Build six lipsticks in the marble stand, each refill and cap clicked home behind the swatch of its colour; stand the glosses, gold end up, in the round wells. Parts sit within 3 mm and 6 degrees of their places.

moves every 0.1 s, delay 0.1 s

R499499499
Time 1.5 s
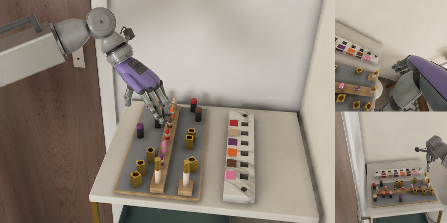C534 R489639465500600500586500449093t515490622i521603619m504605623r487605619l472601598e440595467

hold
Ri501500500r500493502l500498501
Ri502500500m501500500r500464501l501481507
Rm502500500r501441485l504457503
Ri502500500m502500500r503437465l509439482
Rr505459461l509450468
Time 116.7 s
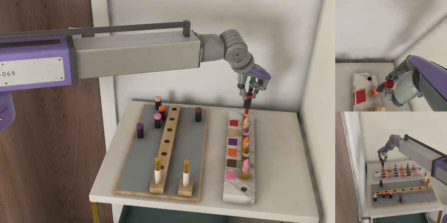C534 R563665524500600500580500561013t515533621i523561623m506561622r492529564l483531556e519613497

hold
R499501499t503525489i498487496m499486493
R500505500i498486496
R500509500t503526488
R499511500
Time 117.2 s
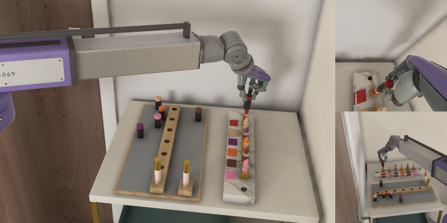C534 R563667524500600500580500561013t515533621i524561623m506560622r492529564l483531556e519614497

R498512499
R498513499
R499512499
R499510499
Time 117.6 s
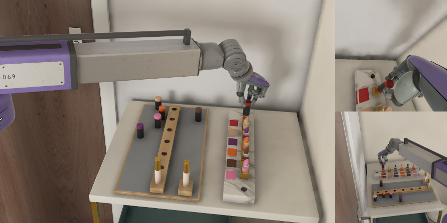C534 R563672524500600500580500561013t515533621i524561623m506560622r492529564l483531556e519619497

R499508499
R499507499
R499506499
R498506500
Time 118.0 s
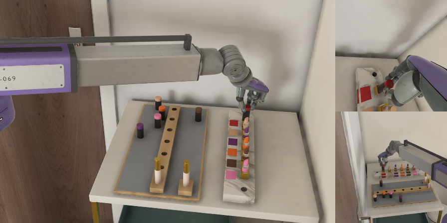C534 R563676524500600500580500561013t515533621i524561623m506560622r492529564l483531556e519623497

R498507500
R499509500
hold
hold
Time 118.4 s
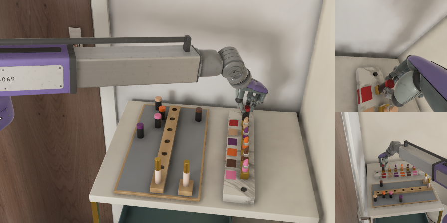C534 R563677524501600501580499560012t515533621i524561622m506560622r492529564l483531556e519624497

R499505499t503521491i498490497m499490496
R499503499t501507498i499497499m500497499
R499501499t500499500i500501500m500501500r500500501
R499500499r500500501
R499498499i500501500m500501500r500500499
R499495499t500500499m500501500r500500499
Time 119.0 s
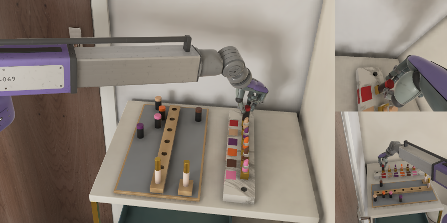C534 R563677524500600500580500561016t515530621i524562623m506561622r492529565l483531556e519624497

R499486499t500498500i500503501m500503500
R495477501t500494500i500508500m500508500r500500503l500500503
R480477507i500508500m500509500r500499505l500500505
R462482515i500505500m500506501r499502509l499501510
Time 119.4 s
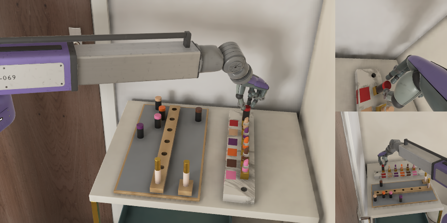C534 R563672524500600500580500561022t514528621i524566623m506565622r492528565l483531557e519620497

R449488520t501499501m500501501r499502507l500500506
R443492523i500500499r499501504
R442495524m500499500r500501503l500501502
R443497523r500501503l500502504
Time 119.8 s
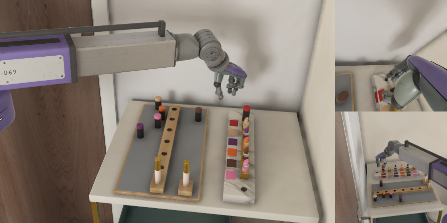C534 R544667532501600500580499560031t515525622i524570623m506570623r491530574l482531565e500615503

R443499523
R443501523500500501500r500501502l500501505
R443505523l500500502
R444509523
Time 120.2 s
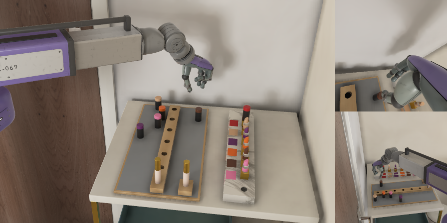C534 R521667542501600500580499560030t515525622i524570623m506570623r491531577l482533569e478615511

R447514521l500500501
R453519519
R466522513
R479522508
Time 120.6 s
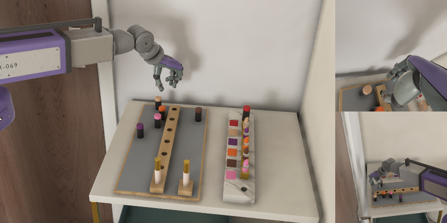C534 R501671550500600500580500560030t515525622i524570623m506570623r492531578l482533570e458620517

R490514503
R497505500
hold
R500499499
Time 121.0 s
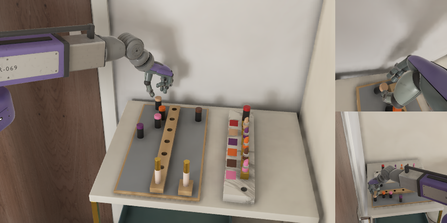C534 R493679554500600500580500560030t515525622i524570623m506570623r492531578l482532570e453625519

hold
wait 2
R501500499
hold
hold
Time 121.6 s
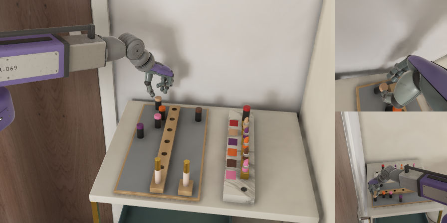C534 R494679554500600500580500560030t515525622i524570623m506570623r492531578l482532570e454625519

hold
R499507499t500504500i500498500m500497500
R499514499t500506500i500497500m500495500
R500515499i500496500
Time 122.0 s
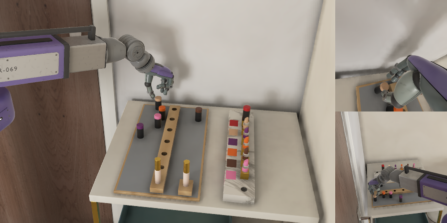C534 R494681554500600500580500560027t515527622i524569623m506568623r492531578l482532570e454626519

R500511499t500505500i500496500m500495500
R500506499t500505500i500496500m500495500
R499502499t500505500i500496500m500495500
Rt499500500i500496500m501500500
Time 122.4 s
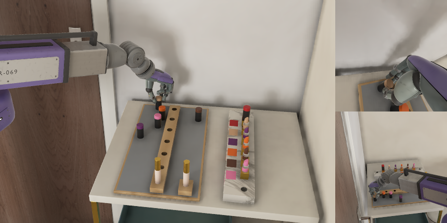C534 R494686554500600500580500560017t515532623i524565623m506563623r492531578l482532570e454630519

Rt500501499i500499500m500499500
Rt501511496i499497499m500495498r500500498l501500499
Rt502520492i499493498m499490496r500499496l501499496
Rt502519493
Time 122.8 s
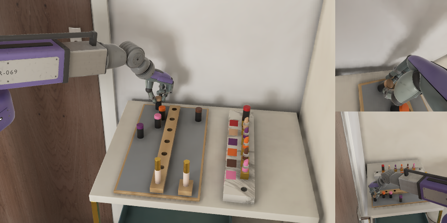C534 R494686554500600500580500560015t515533622i524564623m506562623r492531577l482532569e454630519

R500492499t501517494i499492498r500499496l502499496
R500481499t501515494i498491498r500499496l502500496
R506469495r500499496l501500496
R516461489r500499496l501499496
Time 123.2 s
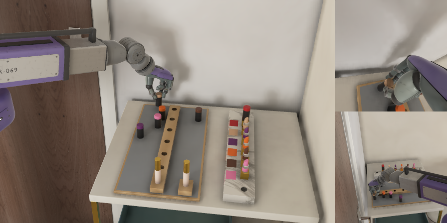C534 R494681553500600500580500560013t516534622i524564623m505561623r492530573l484531564e454628519

R530459481r500499496l500499496
R542465474t501517494m500491496r500499496l500500496
R550474469t501518493i499490497m500490495r500499496l500500497
R554482466t502520492i499489497m500489495r500499496
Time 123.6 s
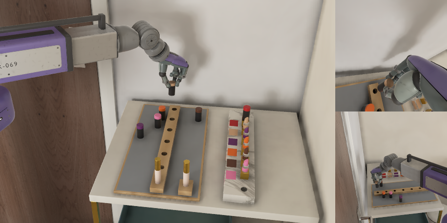C534 R508666545500600500580500560013t516534622i523564623m505561623r492529569l483531559e464615513

R555489465t502522491i498488497m500488495r500500496l500500499
R556494465
R556498465r500500497
R555500465r500500497
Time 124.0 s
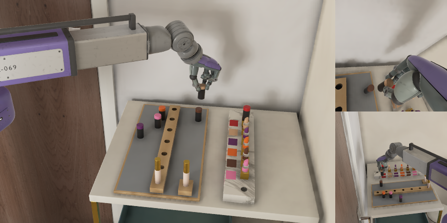C534 R531662531499600500580500561013t516534622i524564623m506561623r492529565l483531557e485611502

R554501465
R552502466
R545504471
R535505477
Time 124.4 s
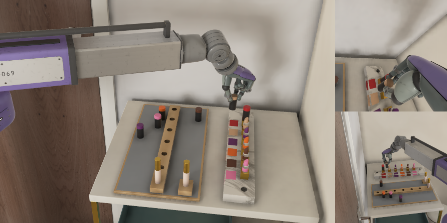C534 R551663518499600500580501561013t516534622i523564623m506561623r492528564l483531557e507611491

R522505485
R509502493
R501499498
hold
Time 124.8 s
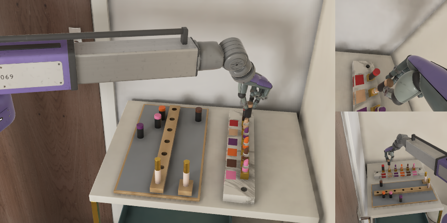C534 R562665511499600500580500561013t516534622i523564623m506561623r492528564l483531557e517614486

hold
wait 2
R498498500
hold
hold
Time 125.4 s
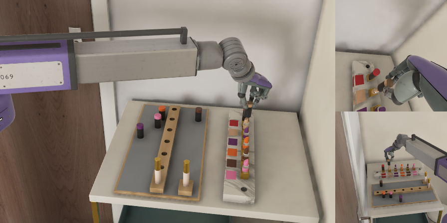C534 R561665511500600500580500560013t516534622i523564623m506561623r492528564l483531557e517613486

R499498500
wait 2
R498500499t501524489i498485496m500487494
R498501498t502526488i498484495m500486493
R499503498
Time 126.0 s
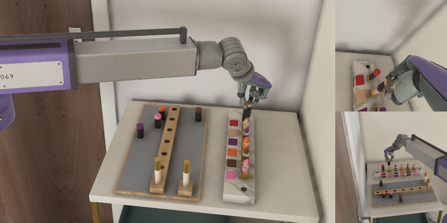C534 R561665512500600500580500560013t516534622i523563623m506561623r492528564l483531557e517613486

R499505499
R499508499t503527487
R498510499
R498512499
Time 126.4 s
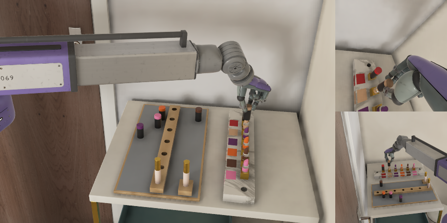C534 R561668511500600500580500560012t515534622i524562623m507560622r492528564l483531557e517616486

R499512499
R499511499
R499510499
R499508499
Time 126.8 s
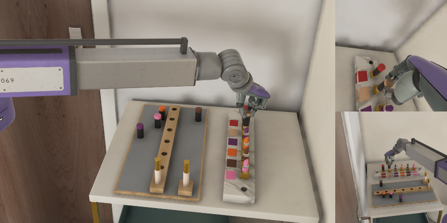C534 R561674511500600500580500560012t515534622i524563623m507560622r492528564l483531557e517620485

R499506499
R499505500
R498506500
R498507500
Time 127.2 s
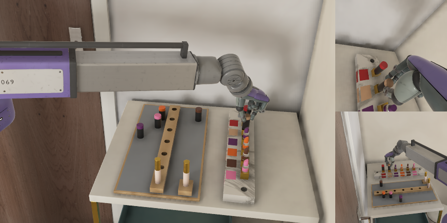C534 R561676511500600500580500560012t515534622i524562623m507560622r492528564l483531557e517623485

R499509499
hold
Rt504528486i497487496
hold
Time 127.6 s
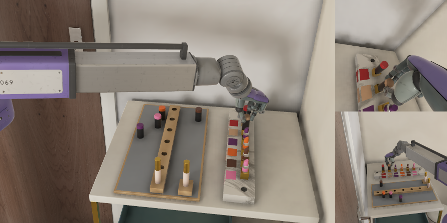C534 R561677511500600501580499560012t515534622i524562623m507560622r492528564l483531557e517624485

hold
R499505500t502515494i499493498m499493497r500500499
R499503500t500499500i500499500m500499500r500499500
R499501499i501500500m501500500r499500500
R499499499t500499500i500501500m501501500r500500499
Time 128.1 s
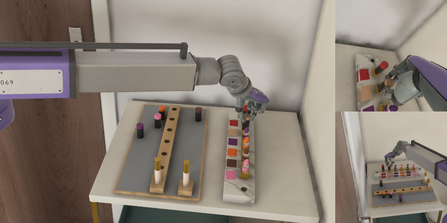C534 R561677511500600500580500560014t515533621i525564623m506561622r492528564l483531557e517624485

R499498499r500500499
R499495499t500499500i499501500m500501500
R498485499t500496500i500505500m500505500r500500501l500500501
R494475500500499500500t500492500i499509500m499509500r500500503l500500502
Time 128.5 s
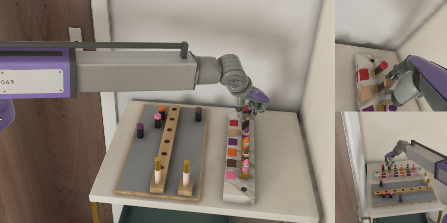C534 R561676511500600500580500560018t515531622i525565623m507562622r492528564l483531557e517623485

R477474500500493500500i499507500r499502507l500500509
R457480500500487500500t500496500i499503500m500504500r499501507l500500506
R442488500500484500500i500499500l500501509
R435494501500482500500t500501500i500498500r500501503
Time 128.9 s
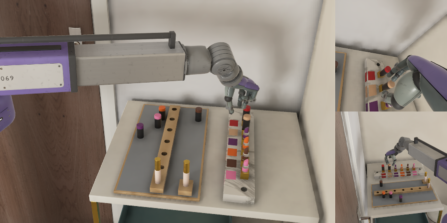C534 R553668511500600500574500567032t515524622i524573623m506571622r492529571l482531563e510616484

R433497501500481500500i500498500r500501503l500501506
R433499501500480501500r500501503l500501505
R432501501500480501500r500501503l500501502
R433503501500480501500l500501502
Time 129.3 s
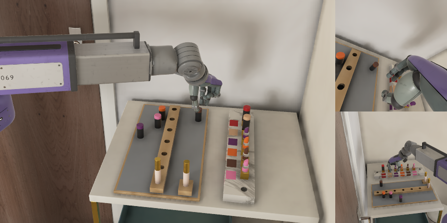C534 R523666512501600500551500586030t515525622i524570623m507570622r492530577l482531569e489614481

R432506501500480501500
R434509501500481502500
R437514501500482502500
R445519501500484501500
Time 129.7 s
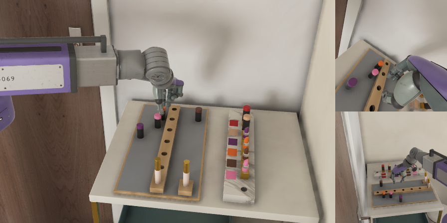C534 R495669513501600500526500597030t515525622i524570623m507570622r492531578l482532570e469616479

R458523500500487501500
R473524500500490501500
R487516500
hold
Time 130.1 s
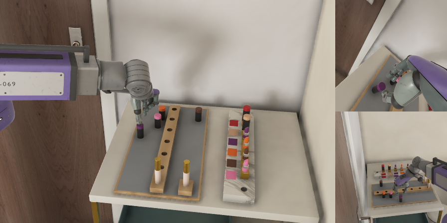C534 R480679513501600500509500600030t515525622i524570623m507570622r492531578l482532570e457623478

hold
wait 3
R500500499
hold
hold
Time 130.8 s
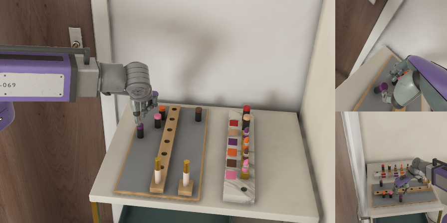C534 R480679513500600500509500600030t515525622i524570623m507570622r492531578l482532570e457624478

hold
R500507499t500502500i500498500m500498500
R500514499t500504500i500496500m500497500
R499516499
R499512499t500504500i500496500m500497500
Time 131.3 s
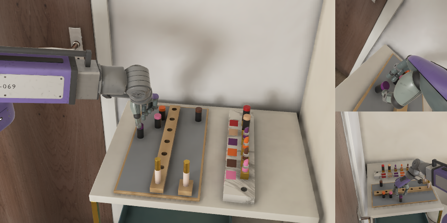C534 R480682513500600500509500600027t515527622i524568623m507569622r492531578l482532570e458627478

R499506499t500503500i500496500m500497501
Rt500503501i500496500m500497501
Rt500503501i500496500m500496501
Rt500504500i500495499m500495500
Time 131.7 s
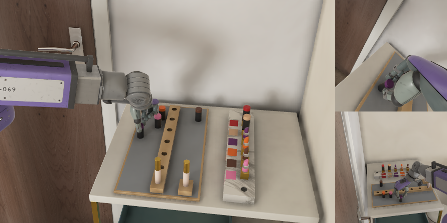C534 R480686513500600500509500600019t515531622i524564623m507565623r492531578l482532570e458630478

Rt500500499i499500500m500494500
Rt500502499i500499500m500499499
Rt501512496i499495499m499496498r500500498l501500499
Rt502520493i499491498m499493496r500499496l501499496
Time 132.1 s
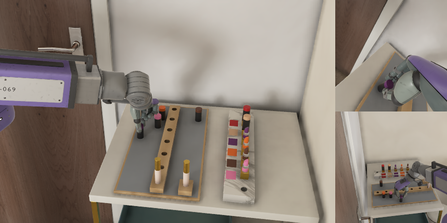C534 R480686513500600500509500600017t515530622i524562623m507562624r492531578l482532570e458630478

Rt501517494i499492498l502499496
Rt502517494i499491498m500491497r500499496l502499496
Rt502517494r500499496l502500496
Rt502518494r500499496l501499496
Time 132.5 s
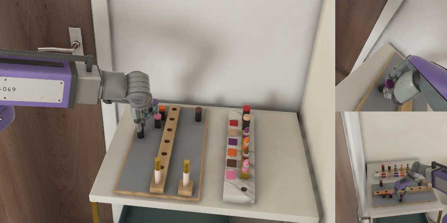C534 R480686513500600500509500600014t515533622i524561623m506562623r492530575l483531566e458630478

R500497499t502519493m499491496r500499496l501499496
R500488499r500499496l500499496
R500478499t503520492i498491498r500499496
R506467498500503500500r500499496
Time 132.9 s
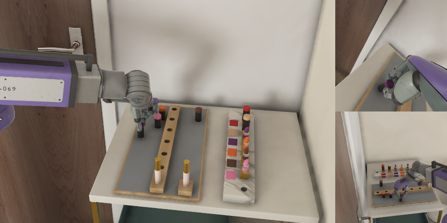C534 R480684513500600500509500600013t515533622i524561623m506561623r492529570l484530561e458628478

R516460497500507500500r500499496l501501498
R531463494501511500500t503523490i498490497m500490495r500500496
R544470492501514500500t504524490i498489497m500489495l500501499
R554478490500516500500r500500497l500501499
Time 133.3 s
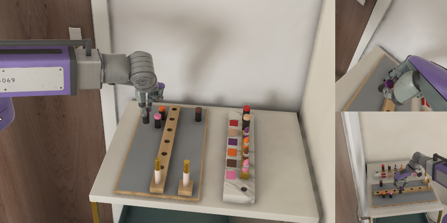C534 R487670512500600500518500598013t515533622i524561623m506561623r492528567l484530558e461617477

R556484490500517500500t503523490i497487496
R557490490500517500500r500500497
R558494489500517499500
R558497490500517499500
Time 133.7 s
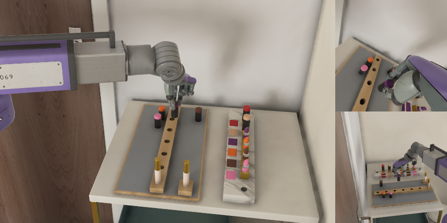C534 R507663508499600500537500593013t516533622i524561623m507561623r492528565l483531556e478611475

R557499490500517499500
R558500489500518499500
R557501489500518499500
R555502490500517499500
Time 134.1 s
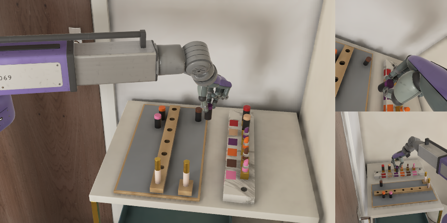C534 R531662504499600500558501581013t516533622i524561623m507561623r492528564l483531556e496611474

R551504491500515498500
R541505493499513498500
R530506494499510499500
R516504497
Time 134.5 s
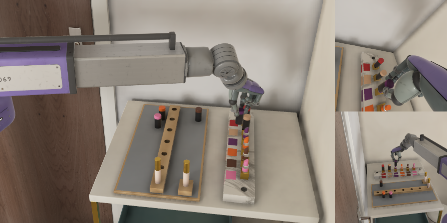C534 R555664500499600500577500564013t516533622i524561623m507561623r492528564l483531556e511612475

R505501498500502499500
hold
hold
hold
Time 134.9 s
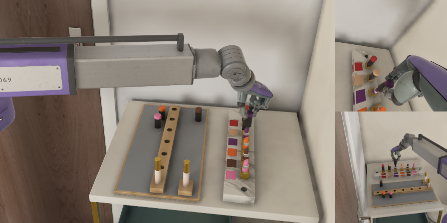C534 R560665499500600500580500560013t516533622i524561623m507561623r492528564l483531556e515613475

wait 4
R498499500t503527488i498485496m498486494r499501499
R497501500t504528487i498484495m498486493
R498503500
R499505500
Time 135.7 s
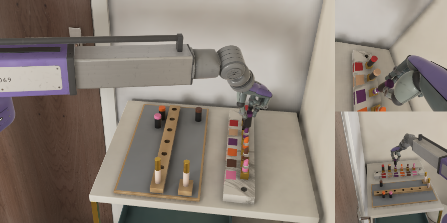C534 R559666499500600500580500560012t515533622i524561623m506561623r492529564l483531556e514614475

R499508500m500487494
R498511499i496485495
R499512499
R499512499
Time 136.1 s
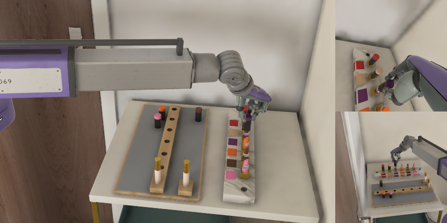C534 R559669499500600500580500560012t515533622i525560622m505560622r492529564l483531556e514617475

R499511500
R498509499
R499507499
R499506499
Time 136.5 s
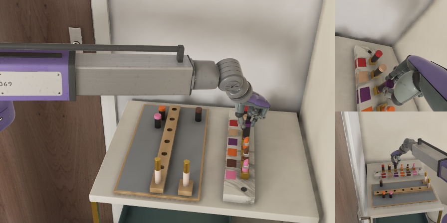C534 R559674499500600500580500560012t516533622i523561623m505560622r492529564l483531556e514621475

R499506500
R499506500
R499507499
R499509499
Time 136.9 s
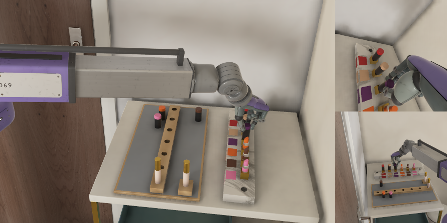C534 R559677499500600500580500560012t516533622i523561623m505560622r492529564l483531556e514624475

R499509499
Rt503529486i498485496
hold
hold
hold
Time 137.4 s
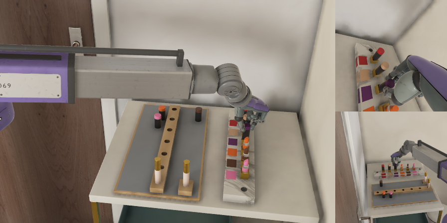C534 R559677499501600500580500560012t516534622i524560622m505560622r492529564l483531556e514624475

R499505499t501515494i498493498m500493497r500500499
R499503499t501500500i500501500m500501500r500500501
R499501499t500499500r499500500
R499500499i500501500m500501500r500500499
R499498499i500501500m500501500r500500499
